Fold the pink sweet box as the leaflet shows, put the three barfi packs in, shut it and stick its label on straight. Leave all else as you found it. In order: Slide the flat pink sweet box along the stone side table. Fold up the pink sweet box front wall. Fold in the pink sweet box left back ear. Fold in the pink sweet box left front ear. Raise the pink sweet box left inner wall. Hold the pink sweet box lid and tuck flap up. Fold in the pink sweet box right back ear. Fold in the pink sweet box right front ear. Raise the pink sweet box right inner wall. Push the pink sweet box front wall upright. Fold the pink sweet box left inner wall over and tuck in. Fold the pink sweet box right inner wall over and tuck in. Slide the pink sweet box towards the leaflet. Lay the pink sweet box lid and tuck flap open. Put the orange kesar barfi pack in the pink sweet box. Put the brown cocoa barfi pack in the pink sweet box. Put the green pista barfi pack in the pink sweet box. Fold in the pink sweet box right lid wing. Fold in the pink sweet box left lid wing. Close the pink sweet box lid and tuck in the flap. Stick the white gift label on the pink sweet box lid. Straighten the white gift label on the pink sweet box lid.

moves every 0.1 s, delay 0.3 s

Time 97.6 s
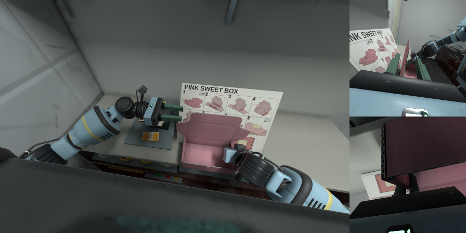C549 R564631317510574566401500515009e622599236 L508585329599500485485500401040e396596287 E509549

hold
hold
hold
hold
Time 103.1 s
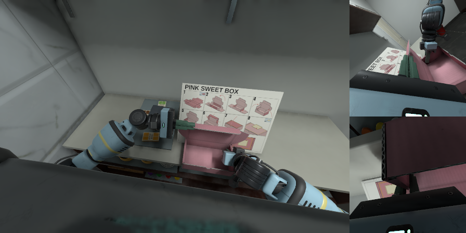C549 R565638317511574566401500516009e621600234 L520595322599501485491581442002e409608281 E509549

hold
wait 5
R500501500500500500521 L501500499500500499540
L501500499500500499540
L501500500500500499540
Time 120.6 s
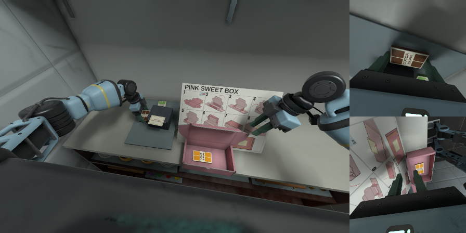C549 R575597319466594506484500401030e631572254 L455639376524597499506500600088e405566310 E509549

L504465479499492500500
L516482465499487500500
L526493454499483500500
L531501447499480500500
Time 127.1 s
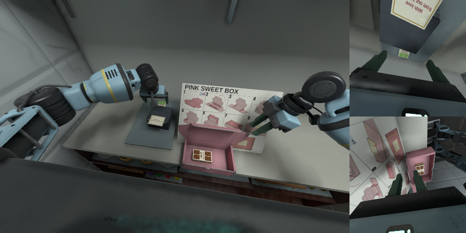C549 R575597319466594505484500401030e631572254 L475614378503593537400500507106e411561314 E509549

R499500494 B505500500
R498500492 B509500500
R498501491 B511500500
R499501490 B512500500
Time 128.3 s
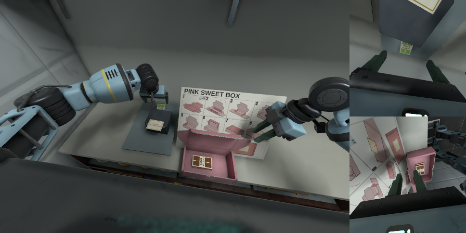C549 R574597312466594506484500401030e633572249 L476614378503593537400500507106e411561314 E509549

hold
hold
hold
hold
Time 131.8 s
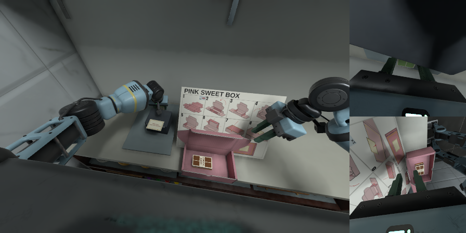C549 R574597312466594506484500401030e633572249 L478642393502593537400500507053e429573314 E509549

hold
L500497500
L500481500e492488503
L499462499e487480505
L499451496e484477504
L499449492500500500497e483477503
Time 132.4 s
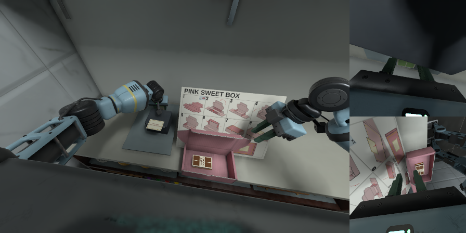C549 R574597312466594505484500401030e633572249 L478640393502593537400500507052e428571315 E509549

L500458481
L502469468
L504485454
L505498444499501500500
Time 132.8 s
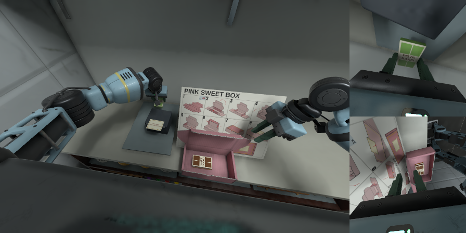C549 R574597312466594506484500401030e633572249 L477619390503592538400500507052e419562316 E509549

L505504439e476504491
L506504439499501500500e481503492
L506505438e486506492
L506505438500501500500e490508493
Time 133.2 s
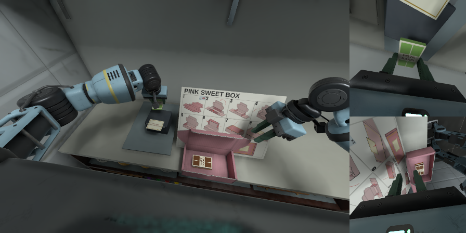C549 R574597312466594505484500401030e634572249 L479614369503593538400500508052e408562313 E509549

L506505438500502500500e495509495
L506505439e500510498
L510505443499501500500e509511501
L516505448e520513504
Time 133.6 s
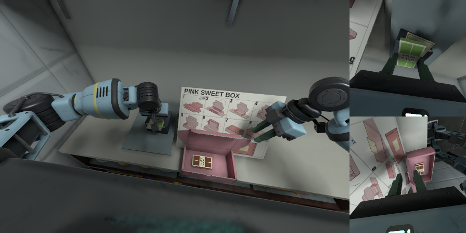C549 R574597312466594506484500401030e634572249 L481615342504592538400500510052e403565310 E509549

L525506456499501501500
L533507464499502501500
L541508474499502500500
L549508481
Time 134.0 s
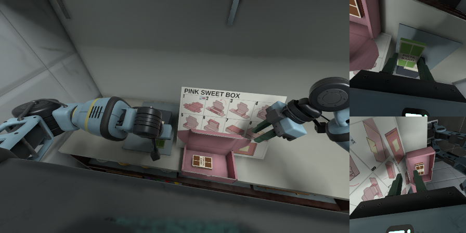C549 R574597312466594506484500401030e634572249 L487616318504592538401500511052e411570311 E509549

L556508488500502500500e560508503
L560508492e561504500
L560507494500502500500e558503495
L556508493e552503492
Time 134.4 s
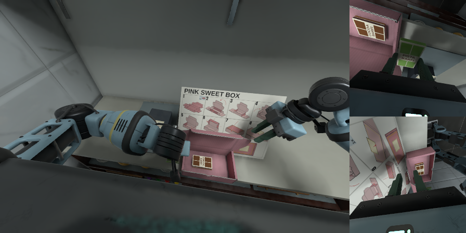C549 R574597312466594505484500401030e634572249 L506620308505593537401500513052e435576313 E509549

L534504496500501499500
L511501499
L500500501
hold
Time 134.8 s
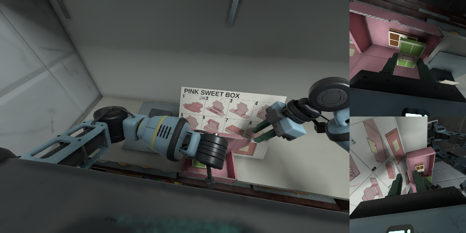C549 R574597312466594505484500401030e633572249 L531623304505593537401499516052e456577311 E509549

hold
hold
L500516503
L500531505
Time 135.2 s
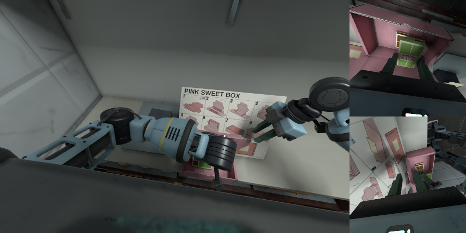C549 R574597312466594506484500401030e634572249 L532623305506593537401500516052e456577311 E509549

L500531503
L501523502
L500513501
hold
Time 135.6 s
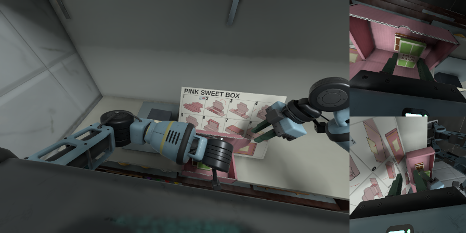C549 R574597312466594505484500401030e633572249 L532630306506593537401500516052e455580309 E509549

hold
hold
L500500500500500500518
hold
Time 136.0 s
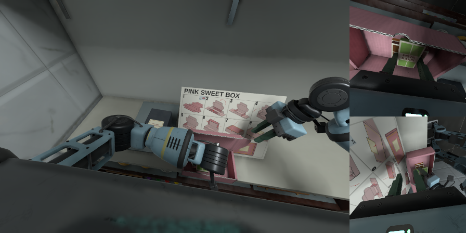C549 R574597312466594506484500401030e634572249 L532637306506593537401500516052e455583308 E509549

hold
hold
L498487498500501500500e500491504
L494464494499503500500e497482510
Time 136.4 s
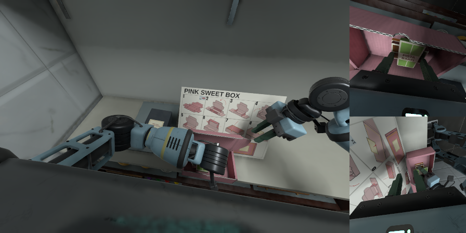C549 R574597312466594506484500401030e633572249 L532637306506593537401500516070e455583308 E509549

L483455495497511501500e482478514
L466466500495522502500e458478516
L456473505493530502500
L453477507492533502500
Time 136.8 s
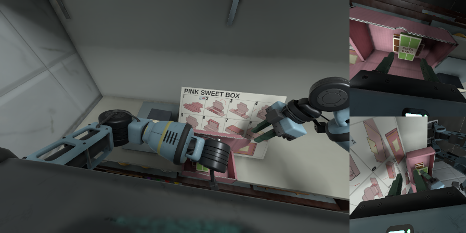C549 R574597312466594505484500401030e633572249 L528624304509593535403500524070e451577312 E509549

L459478508494533501500
L466477509496534501500
L475477511497533500500
L484477514499533499500
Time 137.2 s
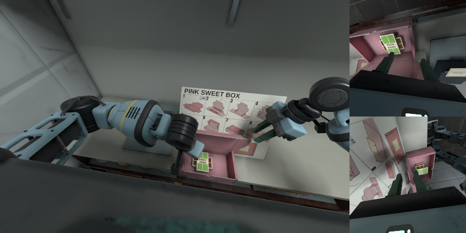C549 R574597312466594506484500401030e634572248 L509613307519596519425502566070e425567316 E509549

L491478516501534498500
L496477516503534497500e485483498
L501482521503534496500
L507490528504534495500
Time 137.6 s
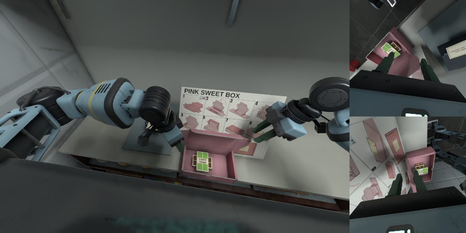C549 R574597312466594506484500401030e634572249 L502604312526596507460504592070e412561314 E509549

L508498525503526495500
L504500512502513497500
hold
hold
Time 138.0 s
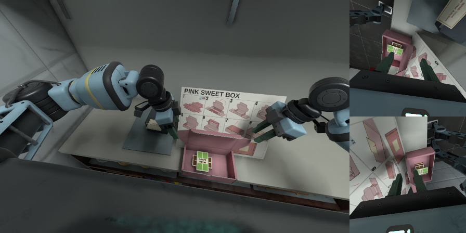C549 R574597312466594505484500401030e633572249 L503598323534594495513501599070e409556314 E509549

L500500500
R500500501
R500500502 L500500502 B499500500
R500500503 L500500504 B497499500
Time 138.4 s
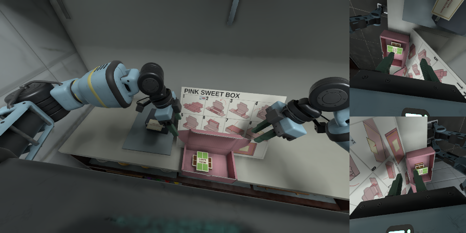C549 R574597312466594506484500401030e634572249 L503598324534594495516500599070e409557314 E509549

R500500504 L500500505 B496499500
R500500506 L500500506 B494499500
R500500508 L500500508 B492499500
R499500509 L499500509 B491498500
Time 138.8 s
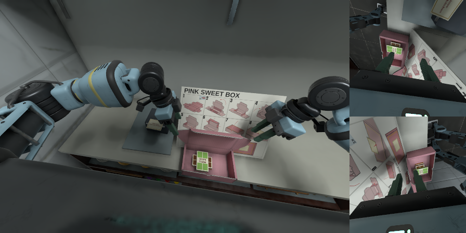C549 R574597313466594505484500401030e633572250 L503598325534594495516500599070e410557314 E509549

R499499510 L499499510 B490498500
R500500512 L500500511 B488497500
R500501513 L500500513 B487497500
R500500513 L500500513 B487497500
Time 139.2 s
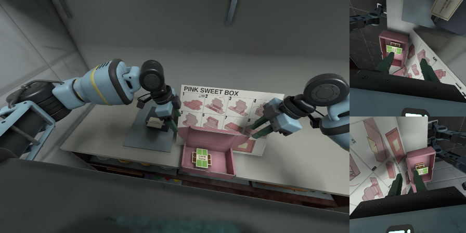C549 R574597317466594505484500401030e631573253 L503598330534594495516500599070e410557315 E509549

R499499515 L500499515 B486498500
R499500515 L499500515 B485497500
R499500515 L499500516 B484497500
R500500515 L500499516 B484497500
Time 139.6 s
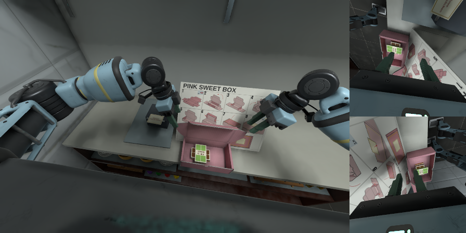C549 R574597323466594505484500401030e628573258 L503598336534594495516500599070e412557315 E509549

R500500516 L500499516e505495502 B484497500
R499500517 L499500516 B484497500
R499500516 L499500515 B485497500
R499501515 L499501515 B485497500
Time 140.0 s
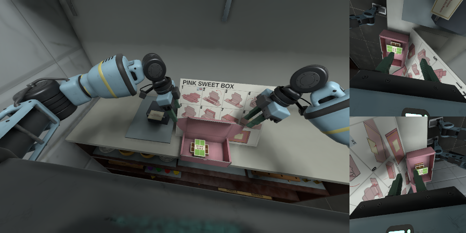C549 R573597330466594505484500401030e625573263 L503598343534594495516500599070e414556316 E509549

R500500515 L500500515 B485497501
R500500514 L500500515 B486497501
R499500513 L500500514 B487497500
R500500513 L500500513 B488498500
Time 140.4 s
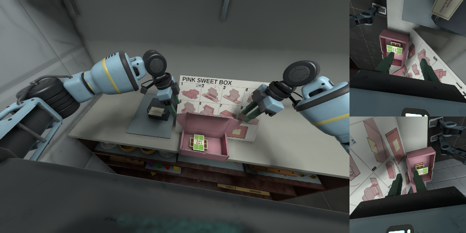C549 R573597337466594505484500401030e621572268 L502598349534594495516500599070e416555317 E509549

R500500512 L500500512 B488498500
R499499510 L499499510 B490498500
R500499509 L499499508 B491498500
R500501508 L500500508 B493498500
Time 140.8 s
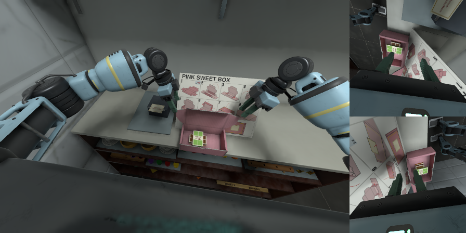C549 R573597343466594505484500401030e618571272 L502599355534594495516500599070e419555317 E509549

R500501506 L500501506 B494499500
R500500504 L500500505 B496499500
R499500502 B497500500
L500500501
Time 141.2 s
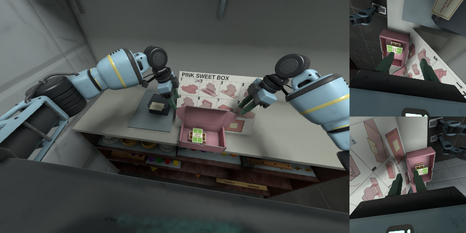C549 R573597346466594505484500401030e616570274 L502598358534594495516500599070e421555318 E509549

R500500501
hold
hold
hold
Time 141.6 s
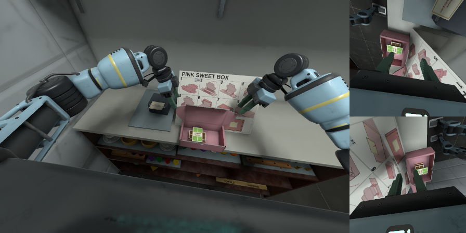C549 R573597347466594506484500401030e616570275 L502598359534594495516500599070e421555318 E509549

hold
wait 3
R499511500500503500500 L504511499500500500460
R497521500500506500500 L508521499
R496527500500507500500 L510526498
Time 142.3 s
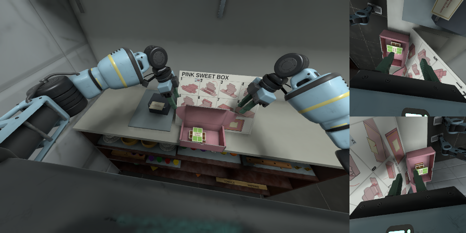C549 R573597347466594506484500401030e616570275 L502598359534594495516500599070e421555318 E509549

R497522500501507500500 L508522499
R498514499 L505514499500501500500
L501505500
hold
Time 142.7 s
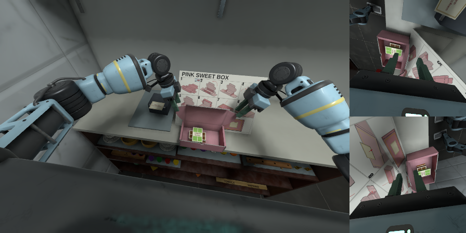C549 R572606347467594508476500403030e616575272 L505607358534594495516500599034e424560317 E509549

hold
R500501500500500500470 L500500500500500500470
hold
R500500500
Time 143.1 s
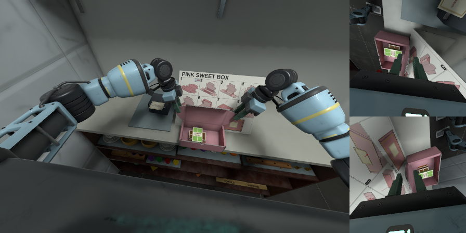C549 R571608347467594510473501404030e616576271 L506609358534594495517500599030e425560317 E509549

L500500500
R500499500500503500500 L500500499500497500500
R498500497501513500500 L500500496501486500500
R497500493502524500500 L501501492502475499500
